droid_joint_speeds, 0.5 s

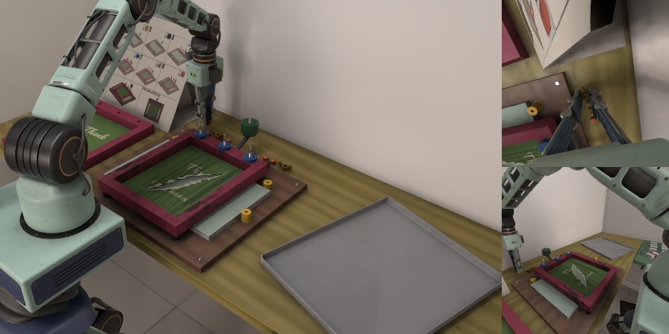R joints -18 53 -4 69 4 58 -76, 631 169 854, 0 0 -100, 100 -1 0, 17. Torso joints 324. Base. Camera -386 -770 1621, 66 50 -56, 62 -79 3

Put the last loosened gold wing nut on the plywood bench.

[-0.03, 0.08, -0.06, 0.01, 0.06, -0.09, -0.04, 0.93, 0.001, 0.000, 0.000, 0.000]
